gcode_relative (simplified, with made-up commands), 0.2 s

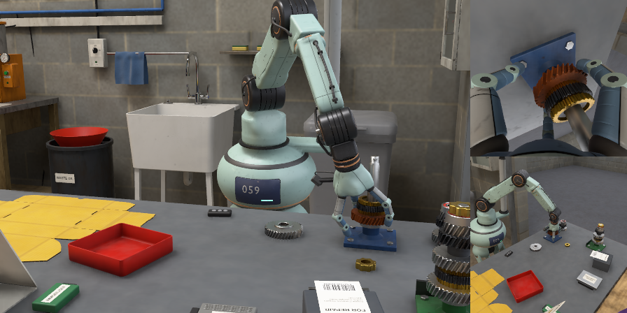R 411 330 56, -24 26 -93, -63 69 35, 95, tips 0 -51 147, 51 27 146, -51 28 146. Base. Camera 1669 333 487, -95 -24 -22, -24 97 -1

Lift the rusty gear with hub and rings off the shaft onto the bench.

G91 G1 X0.1 Y-0.2 Z0.4 A0.0 B0.0 C0.0 S79.9
M100 (index) -12.2 -3.7 -5.6
M100 (middle) 10.3 -2.7 -4.5
